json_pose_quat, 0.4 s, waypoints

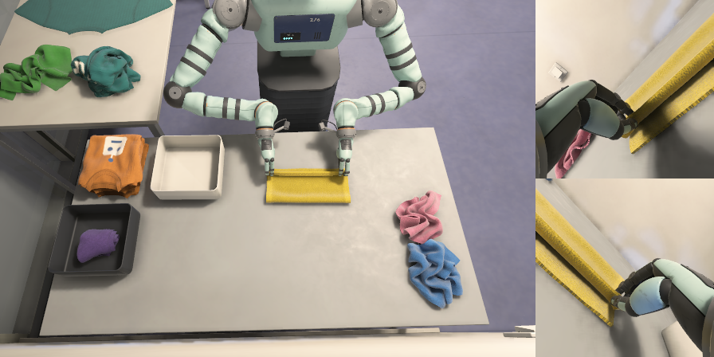R 515 -120 789, 46 0 -89, 89 0 46, 0, tips 17 35 104, 18 49 106, 4 44 104. L 523 123 788, 46 0 -89, -89 0 -46, 1, tips 14 -34 103, 18 -48 105, 3 -47 104. Base. Camera 1013 -107 1797, -42 -2 -91, 2 100 -3
{"right": {"position": [0.515, -0.120, 0.789], "rotation": [0.167, 0.685, 0.688, 0.169], "gripper": 0.000, "thumb": [0.017, 0.035, 0.104], "index": [0.018, 0.049, 0.106], "middle": [0.004, 0.044, 0.104]}, "left": {"position": [0.523, 0.123, 0.788], "rotation": [0.167, -0.688, 0.685, -0.170], "gripper": 0.001, "thumb": [0.014, -0.034, 0.103], "index": [0.018, -0.048, 0.105], "middle": [0.003, -0.047, 0.104]}, "base": [0.000, 0.000, 0.000]}

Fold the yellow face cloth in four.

{"right": {"position": [0.511, -0.121, 0.789], "rotation": [0.162, 0.687, 0.689, 0.166], "gripper": 0.017, "thumb": [0.012, 0.025, 0.104], "index": [0.017, 0.053, 0.105], "middle": [0.003, 0.052, 0.105]}, "left": {"position": [0.519, 0.125, 0.788], "rotation": [0.164, -0.689, 0.687, -0.162], "gripper": 0.018, "thumb": [0.012, -0.025, 0.105], "index": [0.017, -0.053, 0.105], "middle": [0.003, -0.053, 0.105]}}
